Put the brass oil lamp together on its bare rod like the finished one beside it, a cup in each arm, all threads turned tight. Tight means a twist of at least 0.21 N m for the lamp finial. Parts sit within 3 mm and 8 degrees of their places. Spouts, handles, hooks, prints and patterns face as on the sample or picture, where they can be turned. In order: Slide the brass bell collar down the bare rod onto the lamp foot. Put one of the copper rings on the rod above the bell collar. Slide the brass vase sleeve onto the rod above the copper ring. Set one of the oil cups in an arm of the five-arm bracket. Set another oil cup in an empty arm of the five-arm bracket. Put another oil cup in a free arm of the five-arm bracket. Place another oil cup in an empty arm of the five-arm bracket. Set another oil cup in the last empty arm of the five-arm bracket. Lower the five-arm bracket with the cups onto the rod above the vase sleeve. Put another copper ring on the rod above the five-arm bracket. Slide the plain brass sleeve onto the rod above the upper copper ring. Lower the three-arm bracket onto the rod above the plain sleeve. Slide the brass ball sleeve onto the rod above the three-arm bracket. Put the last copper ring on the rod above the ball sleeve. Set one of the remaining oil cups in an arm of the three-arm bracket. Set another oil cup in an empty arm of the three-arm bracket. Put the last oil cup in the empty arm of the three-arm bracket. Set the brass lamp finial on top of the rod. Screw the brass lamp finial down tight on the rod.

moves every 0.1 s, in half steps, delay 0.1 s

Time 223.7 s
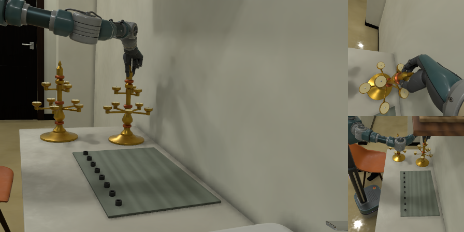C512 R455545679500600500526500596021t515528624i524563625m506564626r490540563l479539556e426497577

R498496499499590502500r500500497l500500498
R498496499500594500500r500500497l500500498
R498496499500602500500t500516495l500501498
R500496500500608500500r500501498l500501498
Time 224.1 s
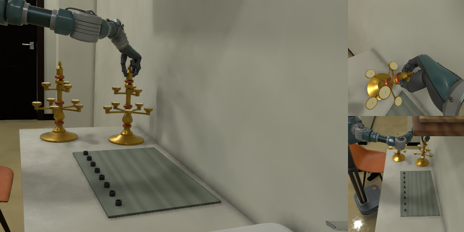C512 R455545679499600500585501552021t516528624i524564625m506564626r491540559l479539553e424497585

R500498500500610500500t500514497i499494499m500492497e465496598
R499498497497608501500t500516496m500492497l500501499
R499498497497604501500t501517495i499494498r499501499
R499498497499598502500m500491497l500501499
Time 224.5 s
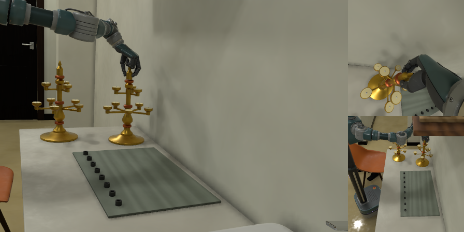C512 R455545680499600501597501474022t514527625i524563625m506564625r491541558l479541552e415496605

R497498497500580500500r499501499
R495498496498562499500r500501499
R495498496498536499500
hold
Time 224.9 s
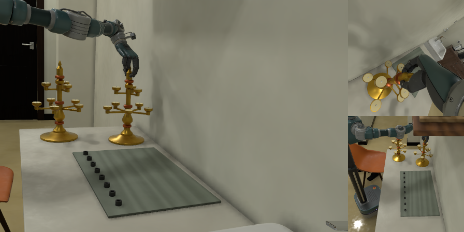C512 R455545680499600500569501427021t514527624i524563625m506564626r490542556l478542551e404494621

hold
hold
R495498496500500500500
Rt501510498i500497499m500495498r500501500
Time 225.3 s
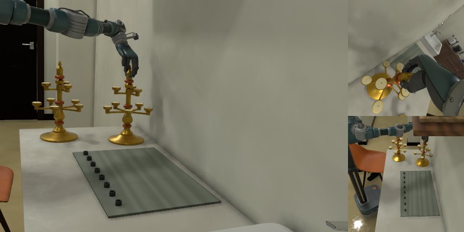C512 R455545679500600500567500426021t514527624i524563625m506564626r490542556l478542551e404494621

R495498496500496500500t500501500i500499500m500499500r500500499
R496498498500484500500t500499500i500501500m500501500r500499500
R496498498500468500500t500499500i500502500m500502500r500499500
R496498498502448501500t499498500i500502500m500502500e547508439
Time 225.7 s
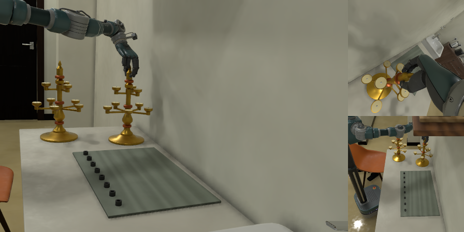C512 R455544680499600500576500435025t514525625i524564625m506566626r490541556l478542551e408495617

R496498498503424499500t499498500i500503500m500503500r500501500
R494498498503408499500t500494499i500506500m500507499r500500503l500500502
R494498498501402498500t501496499i500506500r500499503l500499503e551498409
R496498500500402500500t501498500m500504500r500499507l501498506
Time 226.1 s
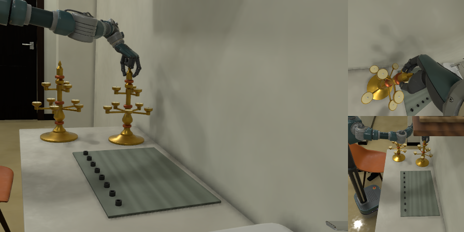C512 R455545679500600500600500493036t514520624i524570625m506572625r490541558l478541552e420496597

R496496500500402500500t501501500i500502500m500501500l500499504
R496498500502402501500r500499503l500500502
R496498500503402499500r500500502l500500502
R496496500503406499500r500500502
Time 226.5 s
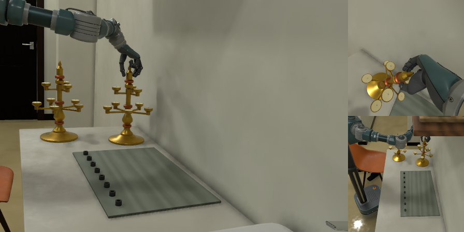C512 R455545679499600499579501562036t515521624i524572625m506573625r490540564l478540557e425497581

R496498500502412501500e507494468
R497496501502418501500r500500502l500500501
R500496500503420499500l500500501
R498498499502418501500
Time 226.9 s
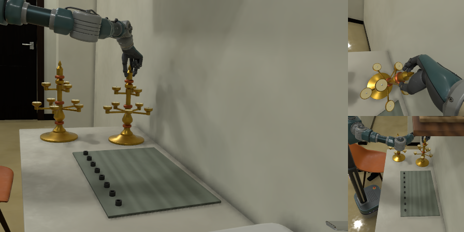C512 R455545679500600499527501596036t515521624i524572625m506573625r490540566l478540558e426496577

R498498499502418501500l501499501
R496500498503416499500
R494500500501420498500
R494498500501434498500
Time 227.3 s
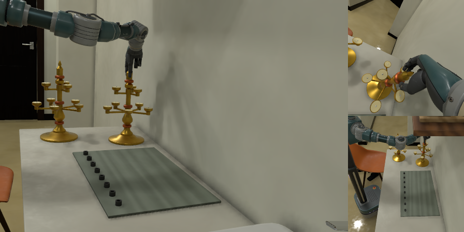C512 R455545679499600500467500594036t515521624i524572625m506573625r490540566l479539559e423499588

R494498498501452498500
R495498496500476500500
hold
hold
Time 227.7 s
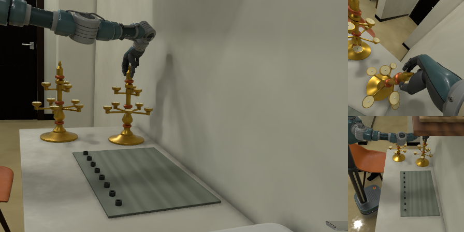C512 R455545679499600501447499585036t515521624i524572625m506573625r490540566l479539559e420497596

hold
R496498500501504498500t500504500i500496500m500496500
R494498500501506498500m500495500
R494498498500506500500t500504500i500496500
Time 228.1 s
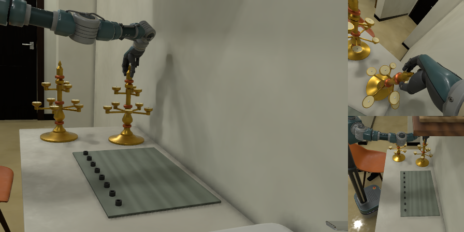C512 R454545679500600501449499586031t515524624i524569625m506570625r490540566l479539559e421497595

R497498497500508500500t500503500i500496500m500495500
R496498498500508500500t500503500i500496500m500495500
R496498498500510500500t500503500i500496500m500495500e505494493
R497498501498526499500t500499500i500496500m500501500
